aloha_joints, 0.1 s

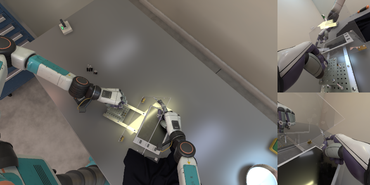R joints 72 45 -106 89 -7 15 105, 519 -49 42, -9 57 -82, 71 61 35, 0, tips 33 78 94, 25 121 110, 5 29 74, -8 26 69, -19 29 65. L joints 67 65 -101 126 17 -19 57, 410 99 70, 16 -30 -94, -66 67 -33, 0, tips 22 -44 80, 20 -39 114, 6 -36 87, -9 -31 78, -20 -32 71. Torso joints 496. Camera 362 -181 886, 18 32 -93, 76 -64 -8
[1.165, 1.143, -1.766, 2.194, 0.301, -0.338, 0.990, 0.00, 0.022, -0.044, 0.080, 0.020, -0.039, 0.114, 0.006, -0.036, 0.087, -0.009, -0.031, 0.078, -0.020, -0.032, 0.071, 1.258, 0.785, -1.852, 1.547, -0.123, 0.269, 1.835, 0.00, 0.033, 0.078, 0.094, 0.025, 0.121, 0.110, 0.005, 0.029, 0.074, -0.008, 0.026, 0.069, -0.019, 0.029, 0.065, 0.496]

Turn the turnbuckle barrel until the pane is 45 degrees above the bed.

[1.147, 1.135, -1.764, 2.174, 0.286, -0.335, 0.994, 0.00, 0.021, -0.045, 0.080, 0.019, -0.043, 0.116, 0.007, -0.037, 0.087, -0.009, -0.031, 0.078, -0.019, -0.032, 0.072, 1.290, 0.793, -1.873, 1.535, -0.125, 0.308, 1.849, 0.00, 0.033, 0.078, 0.094, 0.030, 0.110, 0.115, 0.005, 0.029, 0.074, -0.009, 0.026, 0.069, -0.019, 0.029, 0.064, 0.495]
